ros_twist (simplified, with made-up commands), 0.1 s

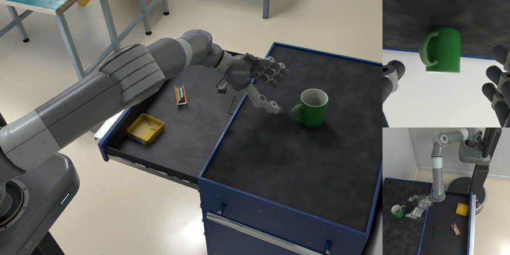R 492 675 211, 80 22 -56, -27 96 0, 114, tips 0 -70 176, 30 68 178, 0 68 178, -30 68 179. Camera 726 -226 1062, -35 58 -73, 90 43 -9

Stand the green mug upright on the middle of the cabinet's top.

twist: {linear: {x: -0.037, y: -0.009, z: 0.032}, angular: {x: 0.00, y: 0.00, z: 0.00}}
gripper: {position: 0.116}
thumb: {thumb_x: 0.000, thumb_y: 0.000, thumb_z: 0.000}
index: {index_x: 0.000, index_y: 0.000, index_z: 0.000}
middle: {middle_x: 0.000, middle_y: 0.000, middle_z: 0.000}
ring: {ring_x: 0.000, ring_y: 0.000, ring_z: 0.000}
